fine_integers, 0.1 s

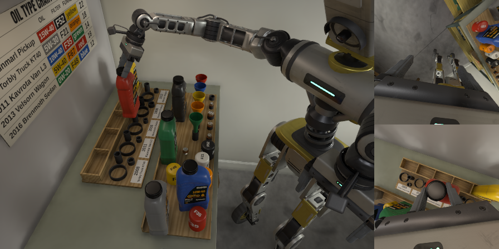R 488 -570 300, 50 -3 -87, -6 -100 0, 46. L 334 216 354, 0 0 -100, 0 -100 0, 110. Base. Camera 690 278 812, -36 -62 -69, -86 50 0
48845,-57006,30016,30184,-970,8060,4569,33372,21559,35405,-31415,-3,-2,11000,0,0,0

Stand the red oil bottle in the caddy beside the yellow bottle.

49793,-62043,29812,30010,-1187,8123,3560,33299,21623,35406,-31419,-5,-3,11000,-1,-2,-2
